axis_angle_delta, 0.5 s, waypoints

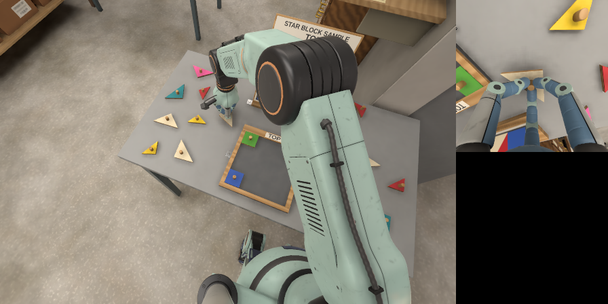R 452 400 40, 0 -1 -100, 88 48 0, 7, tips 0 -13 146, 9 5 146, -10 6 146. Base. Head 21 67. Camera 27 231 714, 37 14 -92, 36 -93 0

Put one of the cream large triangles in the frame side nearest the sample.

position: -2.1 -6.7 4.4; rotation: 0.00 0.01 1.00 22.5; gripper: 0.0; thumb: 0.0 0.9 -0.5; index: -1.2 -0.8 -0.8; middle: 1.3 -0.7 -0.8
base: 0.0 0.0 0.0
